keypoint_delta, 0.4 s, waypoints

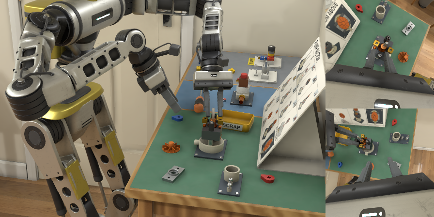R 37 569 1269, 55 84 7, 13 0 -99, 46. L 156 649 1382, 3 82 -57, -100 0 -5, 25. Base. Camera 753, 0 42 91, 100 -1 0

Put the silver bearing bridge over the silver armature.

R500500500 L500495499500499501500499501 B500500500
